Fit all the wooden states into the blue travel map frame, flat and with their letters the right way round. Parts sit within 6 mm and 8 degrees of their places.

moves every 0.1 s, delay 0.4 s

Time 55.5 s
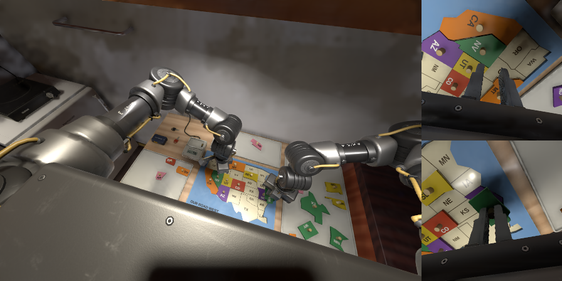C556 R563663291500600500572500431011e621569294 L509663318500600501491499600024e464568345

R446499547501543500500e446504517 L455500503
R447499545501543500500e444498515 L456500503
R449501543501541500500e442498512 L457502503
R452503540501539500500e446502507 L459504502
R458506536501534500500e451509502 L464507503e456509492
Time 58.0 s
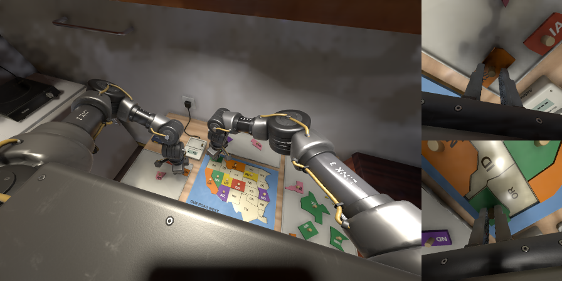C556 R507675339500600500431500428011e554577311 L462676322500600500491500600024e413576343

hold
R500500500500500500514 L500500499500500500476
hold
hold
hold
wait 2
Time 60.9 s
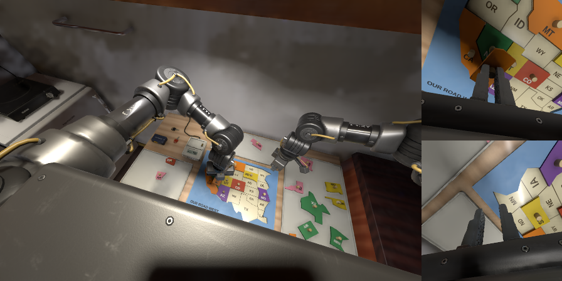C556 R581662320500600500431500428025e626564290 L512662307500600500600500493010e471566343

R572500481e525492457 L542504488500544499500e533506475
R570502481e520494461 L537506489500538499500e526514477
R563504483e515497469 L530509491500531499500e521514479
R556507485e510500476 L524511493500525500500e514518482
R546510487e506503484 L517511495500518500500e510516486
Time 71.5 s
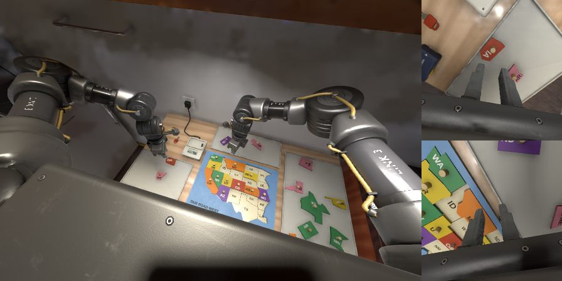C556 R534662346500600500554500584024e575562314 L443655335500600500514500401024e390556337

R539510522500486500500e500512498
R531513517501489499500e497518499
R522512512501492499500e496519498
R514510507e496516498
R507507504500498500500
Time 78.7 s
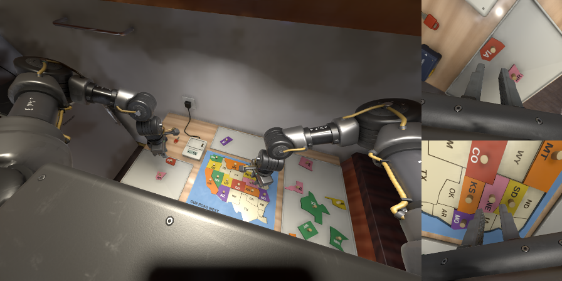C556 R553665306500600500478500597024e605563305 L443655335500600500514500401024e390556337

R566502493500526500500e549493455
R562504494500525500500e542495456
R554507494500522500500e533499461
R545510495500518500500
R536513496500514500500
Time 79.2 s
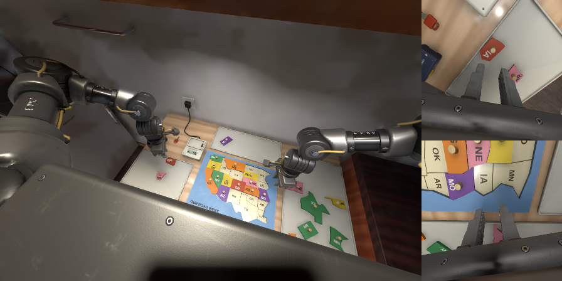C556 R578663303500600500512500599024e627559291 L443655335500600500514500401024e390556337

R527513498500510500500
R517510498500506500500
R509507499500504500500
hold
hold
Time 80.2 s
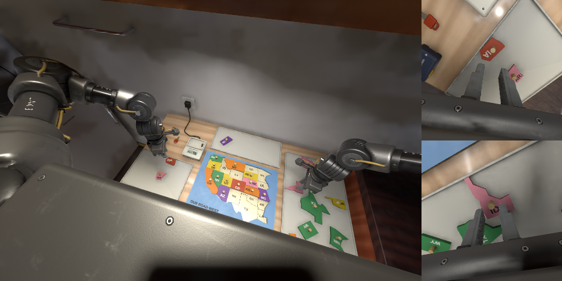C556 R607670300500600500551500586024e644560270 L443655335500600500514500401024e390556337

R499514500
R500515499
R500513500
R500510500500500500476
hold
R499502500
hold
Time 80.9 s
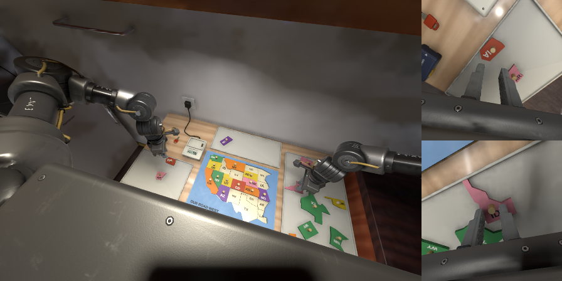C556 R607674300500600500551500586024e643563271 L443655335500600500514500401024e390556337

hold
R500494500
R499486500
R497476501500501500500
R493472501500503500500
R484474504500508500500
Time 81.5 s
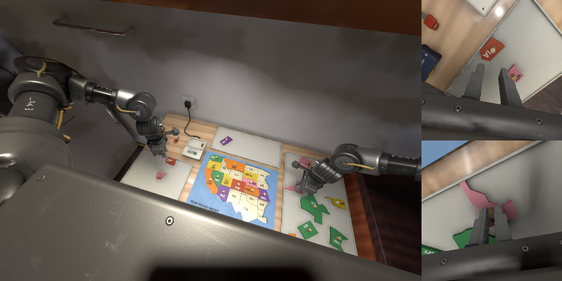C556 R607676300500600500551500586011e642565271 L443655335500600500514500401024e390556337

R474479508500513500500e489488519
R461486512500520500500
R450492515500525500500
R439497518500531500500
R431498521500535500500
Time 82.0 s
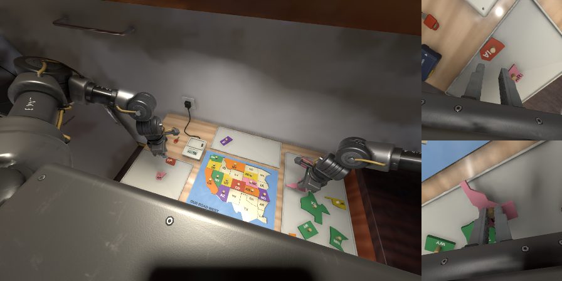C556 R604667301500600500554500584011e643559271 L443655335500600500514500401024e390556338

R428500521500537500500
R426500522500537500500e439512545
R427500521500537500500
R426499521500538500500
R429501520500537500500
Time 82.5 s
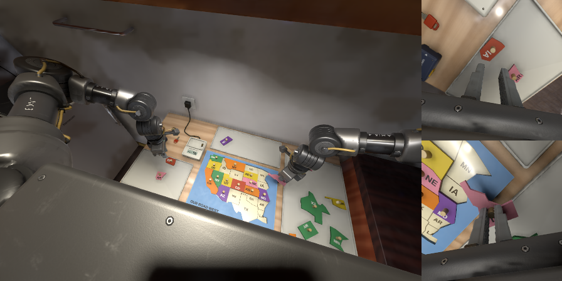C556 R580663308500600500584500554011e629561289 L443655335500600500514500401024e390556337

R432502519500535500500e435509523
R439505518501531500500e438502519
R448507516501527500500e445502513
R458509512501522500500
R468511509500517500500
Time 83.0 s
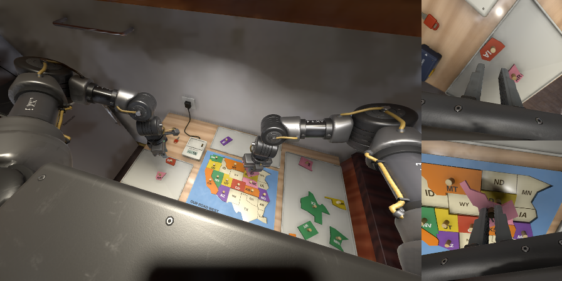C556 R545663318500600500600500496011e599568307 L443655335500600500514500401024e390556337

R479510506500512500500
R487508504500507501500
R494504502
R498502501501501500500
hold
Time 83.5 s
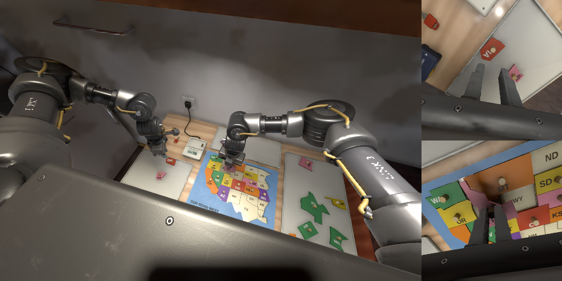C556 R521667325500600500589500455011e574571312 L443655335500600500514500401024e390556337

hold
hold
R500504499
R500509499
R500512498500501500500
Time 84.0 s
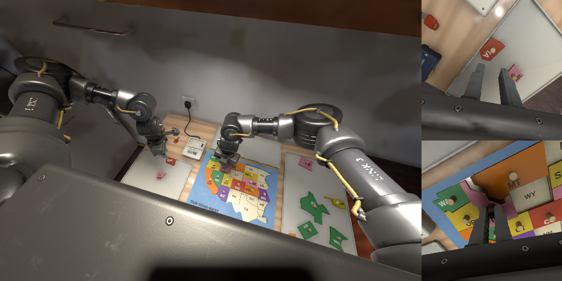C556 R518669326500600500586500449011e570573312 L443655335500600500514500401024e390556337

R500511499
R500509500
R500508500
R500507500
R500506500
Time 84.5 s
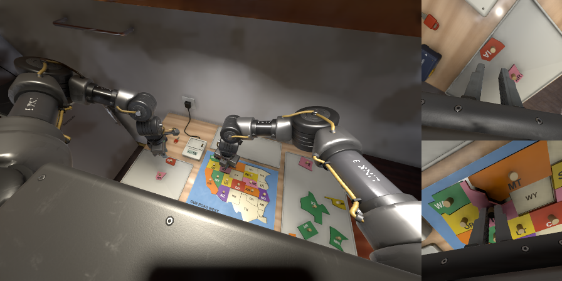C556 R518672326500600500586500449011e570575312 L443655335500600500514500401024e390556337

hold
hold
hold
R500501499500500500514
hold
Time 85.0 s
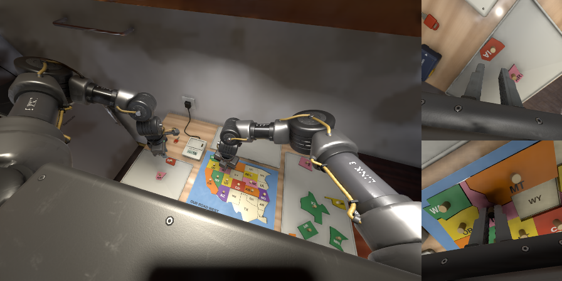C556 R518676326500600500586500449011e569578311 L443655335500600500514500401024e390556337

hold
R500500500
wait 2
R500496500
R500489500
R502481500
R505475500
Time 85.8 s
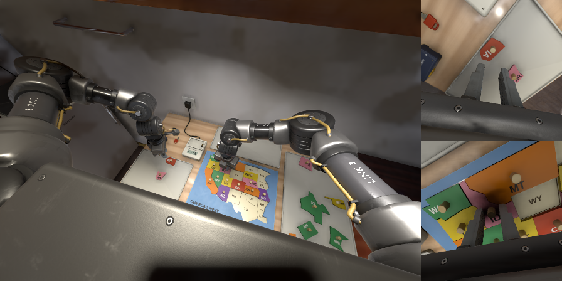C556 R518676326500600500586500449025e569578311 L443655335500600500514500401024e390556337

R513475500
R523478501500501500500
R535485502499502500500
R546491503499503500500
R557496504500503500500
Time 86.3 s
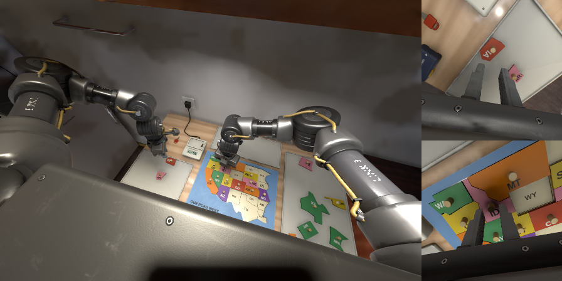C556 R518670326500600500586500449025e571574312 L443655335500600500514500401024e390556337

R564499504500503500500e555490486
R570500504500503500500
R571500504500504500500
R571500504500504500500
R570500504500504500500
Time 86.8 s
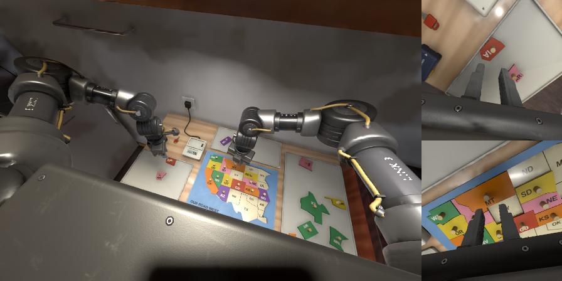C556 R535663327500600500584500446025e588568310 L443655335500600500514500401024e390556337

R572500505500503500500
R571500505500503500500
R572500504500503500500e536490473
R571499504500504500500e530490476
R569500504500504500500e525492478
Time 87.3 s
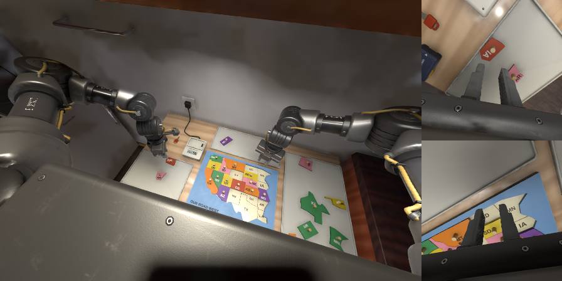C556 R569663329500600500581500441025e614565300 L443655335500600500514500401024e390556337

R567502504500504500500
R562504504500503500500
R555507504500503499500
R544510503500502499500
R535513502
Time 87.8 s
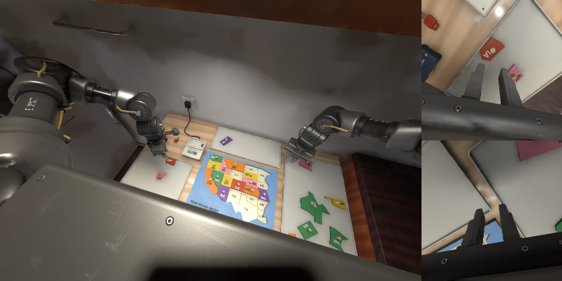C556 R602663331500600500577500437025e630561288 L443655335500600500514500401024e390556337

R524512502501501500500
R516510501
R508507500
hold
hold
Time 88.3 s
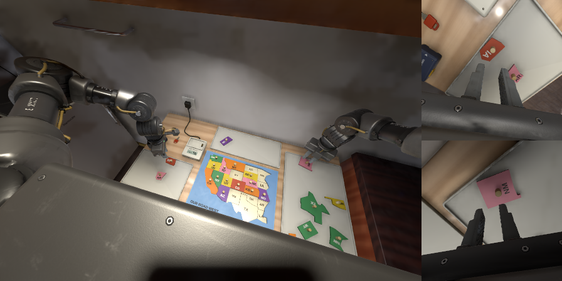C556 R627667333500600500575500434025e634562283 L443655335500600500514500401024e390556337

hold
hold
hold
R500505500
R499510500
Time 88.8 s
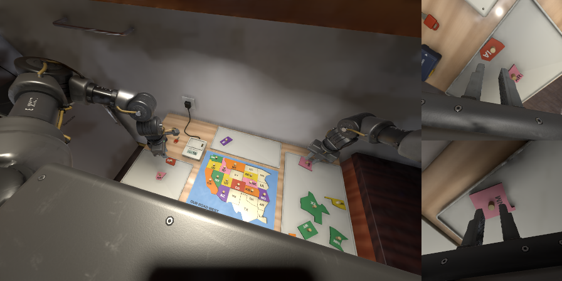C556 R631670333500600500574500433025e634565283 L443655335500600500514500401024e390556337

R499515500
R499515501
R500513500
R500509500500500500476
hold
hold
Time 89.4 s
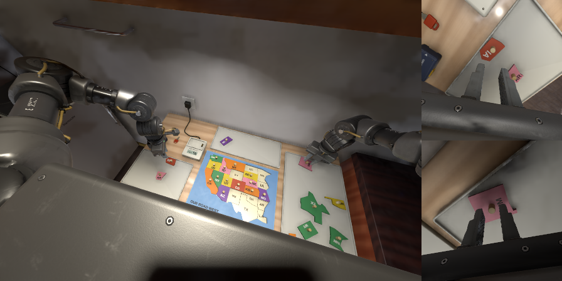C556 R631674333500600500574500433025e633567283 L443655335500600500514500401024e390556337

hold
hold
hold
R500499500
R500492500
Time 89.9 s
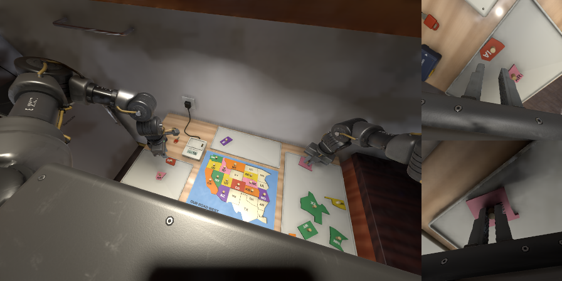C556 R631677333500600500574500433011e631570284 L443655335500600500514500401024e390556337

R499483499
R496475498500501500500
R493472496499503500500
R484474493499506500500
R475479490500509500500e509485493
R463488484500513500500
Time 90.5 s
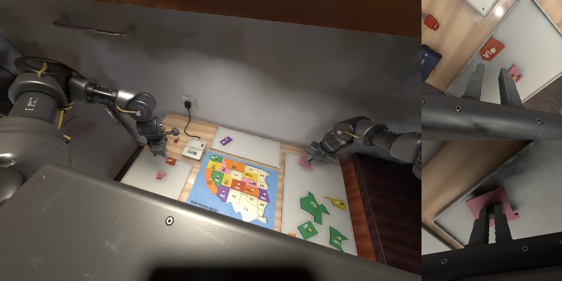C556 R631673333500600500574500433010e632568283 L443655335500600500514500401024e390556337

R454493480500517500500
R445497476499520500500
R439499475499522501500
R435501474500523501500
R434501473500524500500e486510514
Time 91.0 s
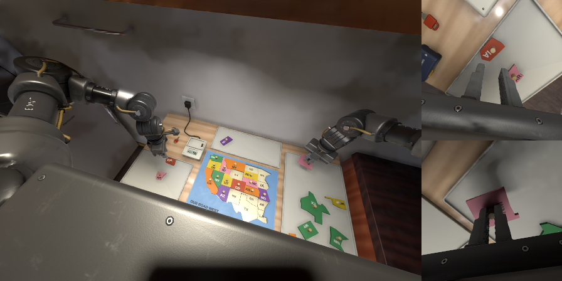C556 R620663328500600500564500423010e637560280 L443655335500600500514500401024e390556337

R435500472500524500500
R435500473499524500500
R434500473499524501500e466508530
R435500473500524500500e459506534
R435500473500524500500e451499538
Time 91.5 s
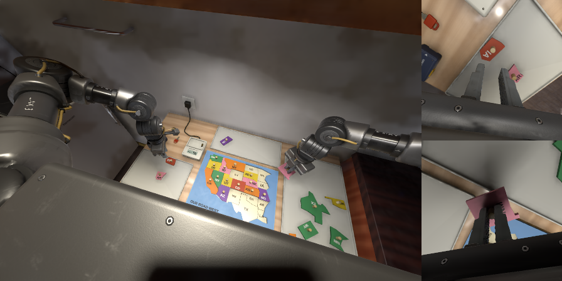C556 R591663316500600501532500405010e634565282 L443655335500600500514500401024e390556337

R436500473500524500500e445503536
R437501474500523500500e438500536
R441503474500522500500e437501531
R448505478500520500500
R455507481500517501500
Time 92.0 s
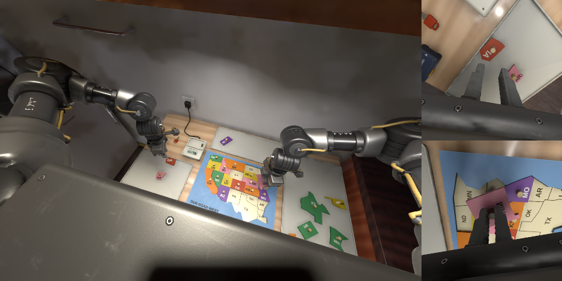C556 R560663303500600500494500400010e617569296 L443655335500600500514500401024e390556337

R465511484499514501500
R473511488500510500500e468510506
R483510493500507500500e474501505
R489507496e482497504
R495504498e493498502
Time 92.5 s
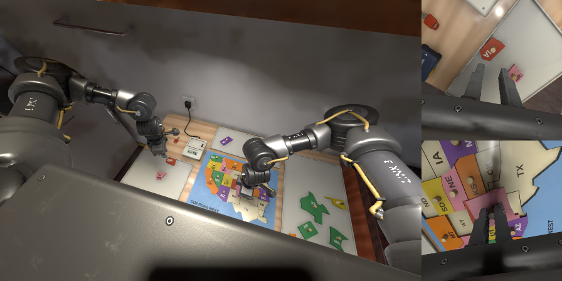C556 R534665293500600500463500407010e590571309 L443655335500600500514500401024e390556337

hold
hold
hold
hold
R500505500
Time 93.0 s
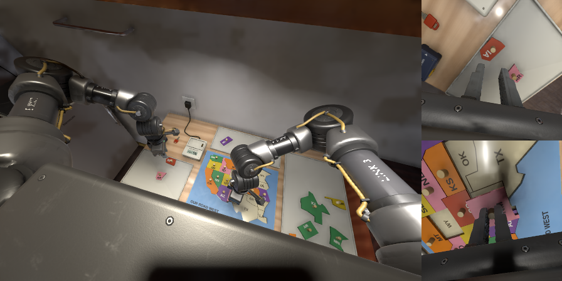C556 R528669290500600500455500411010e579573311 L443655335500600500514500401024e390556337

R501510499
R501512499
R501510500
R500509500
R500508500
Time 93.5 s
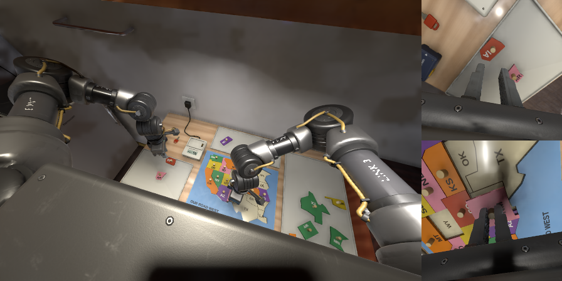C556 R528670290500600500455500411010e579573311 L443655335500600500514500401024e390556337

R500507500
R500505500
R500503499
hold
hold
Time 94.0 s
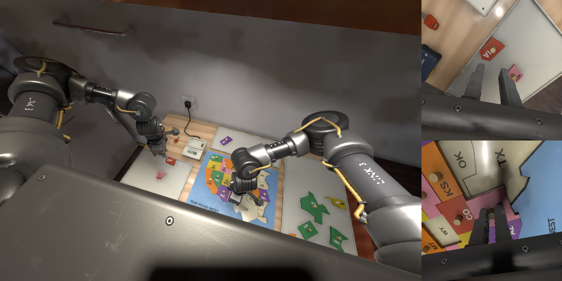C556 R528674290500600500455500411010e579578310 L443655335500600500514500401024e390556337

R500501500
hold
hold
R500501500500500500514
hold
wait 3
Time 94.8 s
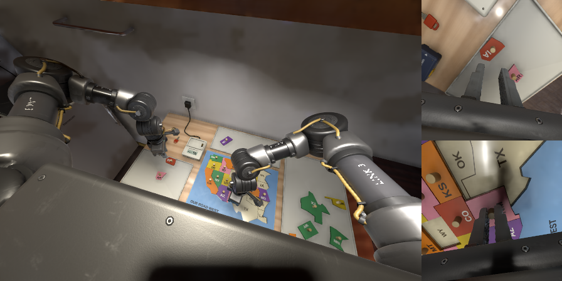C556 R528675290500600500455500411010e579579310 L443655335500600500514500401024e390556338

hold
R500493500
R500482500
R500469501
R500461503
R502460508e501464508
R504466514e505465506
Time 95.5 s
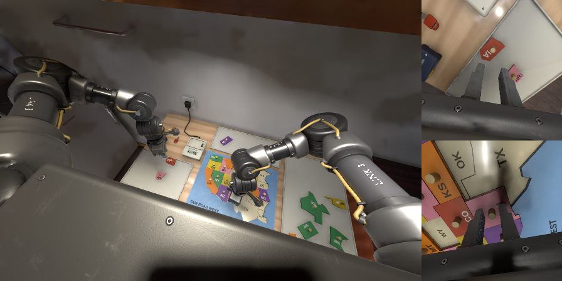C556 R528675289500600500455500411024e579579309 L443655335500600500514500401024e390556337

R506476521
R508486527
R509494531
R509498531
R508500526
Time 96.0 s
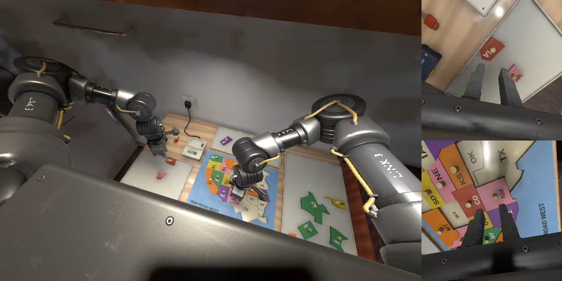C556 R528660291500600500455500411024e580565313 L443655335500600500514500401024e390556337

R506500521
R504499515
R503499510
R502500505
hold
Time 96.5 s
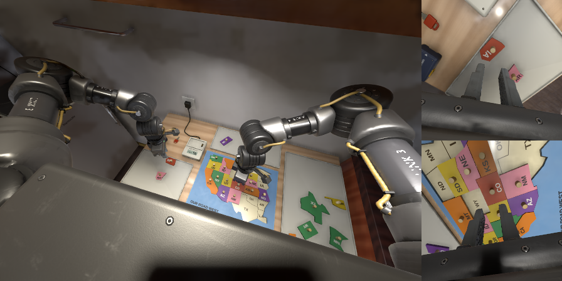C556 R532656305500600500455500411024e586559312 L443655335500600500514500401024e390556337

R500500500
hold
hold
B496500500
B484500500
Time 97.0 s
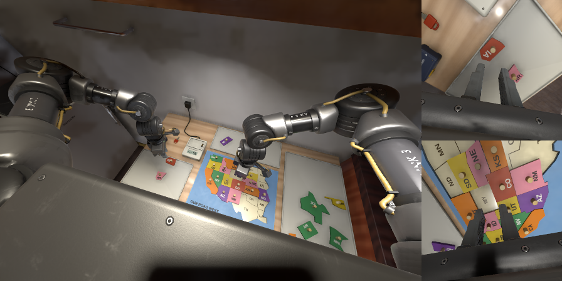C556 R534655310500600500455500411024e588559312 L443655335500600500514500401024e390556337

B471500501
B466500501
B474500501
B488500497
B499500485
B502500466
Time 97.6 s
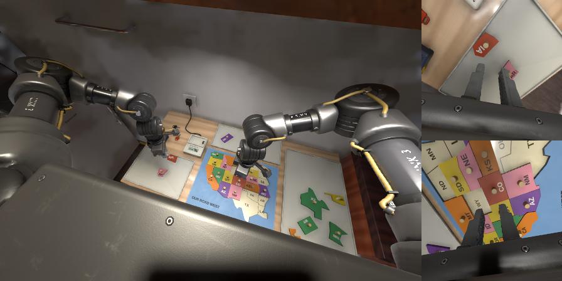C556 R533656309500600500455500411024e588558312 L443656335500600499514499401024e390556338

B501500448
R502499497 L503498497 B500500439
R502498495501501500500 L502496495501501500500 B499500439
R501499498 B499500449
B500500467
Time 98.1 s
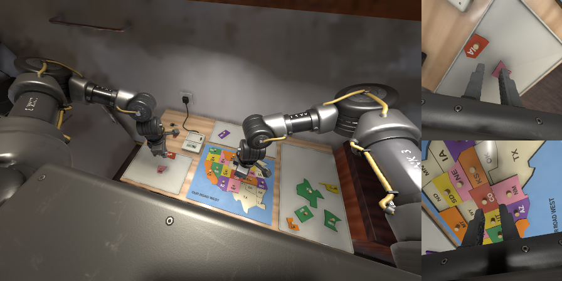C556 R534656309500600500455500411024e586558312 L443656334500600499514499401024e388556333

R497500502 B501500486
L497501500
R498499499
hold
hold
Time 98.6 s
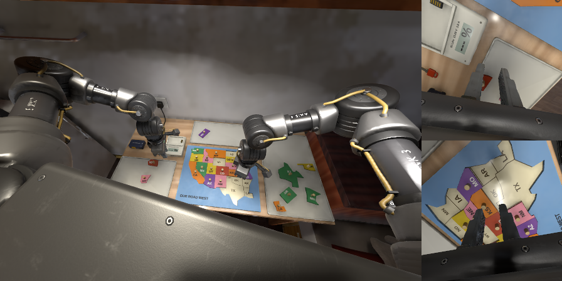C556 R534656310500600500454500411024e587559312 L443655335500600500513500401024e389556337

hold
hold
hold
hold
hold
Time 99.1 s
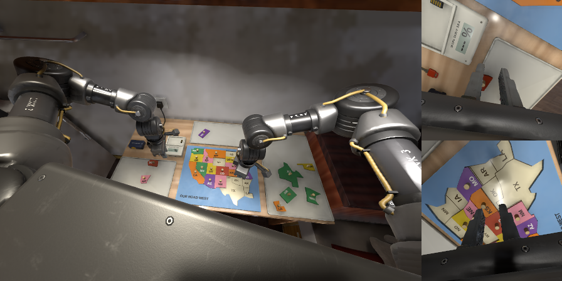C556 R533655310500600500454500411024e587559312 L443655335500600500513500401024e390556337

hold
R503500498500499500500
R506501496
R514502490500497500500
R521504485500495500500
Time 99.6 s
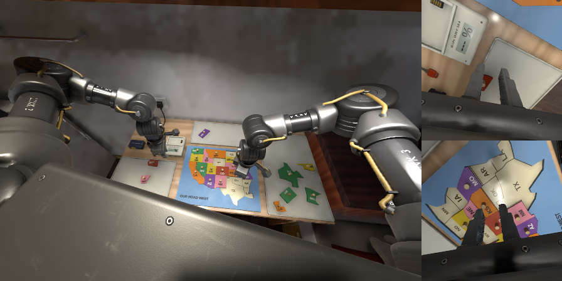C556 R533655310500600500454500411024e587559312 L443655335500600500513500401024e390556337

R531505479500492500500
R539507473500490500500
R547508468500488500500
R551509464500487500500e549504476
R551510464499487500500
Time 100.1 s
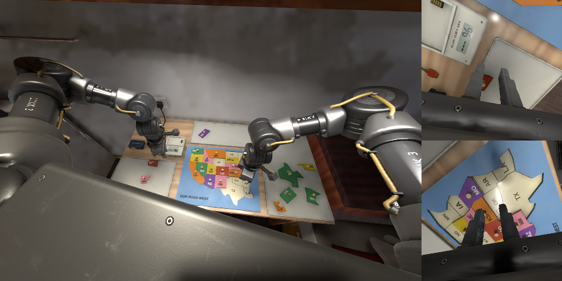C556 R539656306500600500459500409024e592559311 L443655335500600500513500401024e390556337

R549512465499487500500
R544514469499489500500
R538516473500490500500
R530517479500493500500
R523517483500494500500
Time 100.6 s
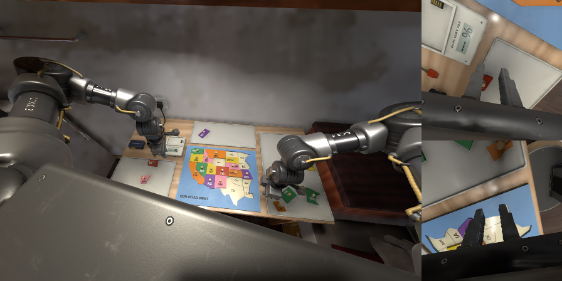C556 R559660292500600501476501403024e612562301 L443655335500600500513500401024e390556337

R515513490500496500500
R509509494
R504505498e504507492
hold
hold
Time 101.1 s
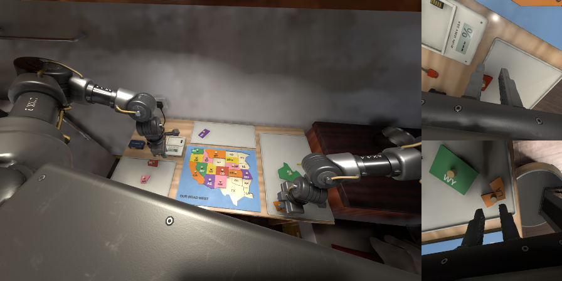C556 R577668280500600500491500400024e631568285 L443655335500600500513500401024e390556337

hold
R500504500
R499509500
R500513500
R500514500
R500512500
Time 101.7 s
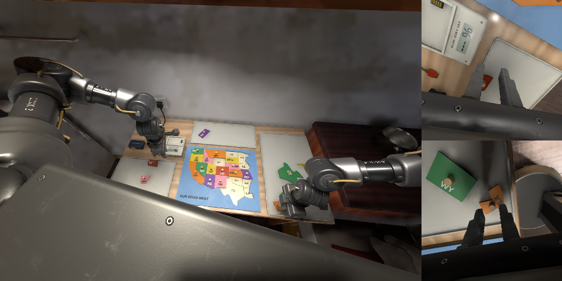C556 R579670279500600500492500400024e633571281 L443655335500600500513500401024e390556337

R500509500
R499505500
hold
hold
R500500500500500499476
